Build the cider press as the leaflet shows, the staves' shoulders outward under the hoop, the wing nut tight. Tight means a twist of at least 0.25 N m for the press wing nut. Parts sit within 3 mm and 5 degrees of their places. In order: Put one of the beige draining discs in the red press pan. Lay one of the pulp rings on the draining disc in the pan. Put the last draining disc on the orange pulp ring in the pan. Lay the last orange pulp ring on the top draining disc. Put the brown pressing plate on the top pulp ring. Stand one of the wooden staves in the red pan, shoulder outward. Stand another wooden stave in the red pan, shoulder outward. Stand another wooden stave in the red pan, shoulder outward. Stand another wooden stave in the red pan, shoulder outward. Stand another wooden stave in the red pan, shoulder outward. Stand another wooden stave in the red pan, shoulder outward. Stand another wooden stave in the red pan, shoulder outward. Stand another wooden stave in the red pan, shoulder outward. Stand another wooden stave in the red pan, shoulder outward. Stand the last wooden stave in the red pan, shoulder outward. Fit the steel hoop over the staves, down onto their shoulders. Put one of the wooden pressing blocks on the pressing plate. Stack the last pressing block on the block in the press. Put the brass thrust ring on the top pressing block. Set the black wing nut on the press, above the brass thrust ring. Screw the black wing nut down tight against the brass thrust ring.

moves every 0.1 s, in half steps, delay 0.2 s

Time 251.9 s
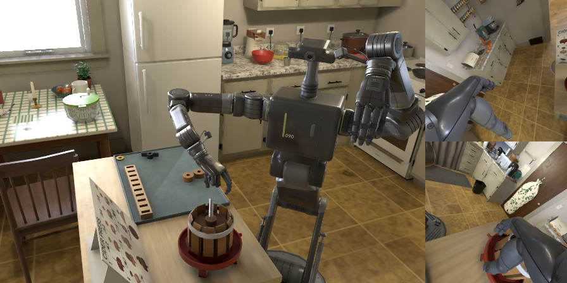C528 R507706551509599492582488444074t515502625i524591625m506591626r490540566l479539559e469653641 L597603467500600500541500591096t515512623i521394624m504394625r487393622l472396602e651615512

R458540609504504505500
R459542611503504503500
R459540611503504503500e543506600
R457542612503504503500e545506593
R456540610504504505500e549506585
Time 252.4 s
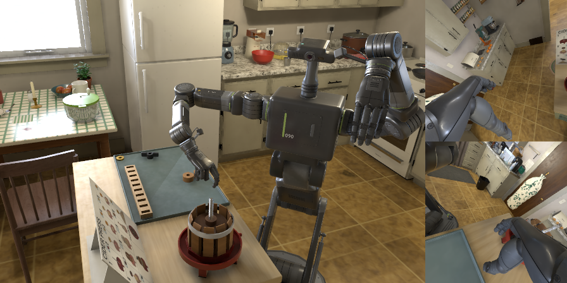C528 R497716578506600495580492441074t515502625i524591625m506591626r490540566l479539559e477655667 L597603467500600500541500591096t515512623i521394624m504394625r487393622l472396602e651615512

R456540610504504505500e549502579
R458542609506504505500e551502570
R458542607e550498560
R458542607506504505500
R457540605
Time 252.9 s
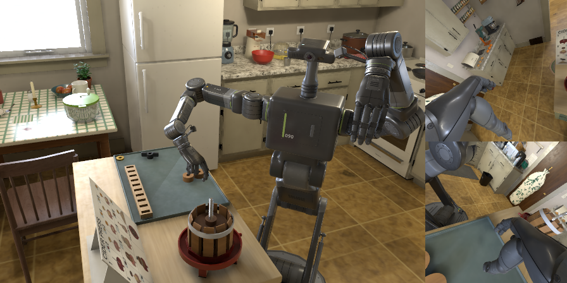C528 R487726603503600497579496438074t515502625i524591625m506591626r490540566l479539559e490655686 L597603467500600500541500591096t515512623i521394624m504394625r487393622l472396602e651615512

R462536593504504505500
R471528574
R484516543
hold
hold
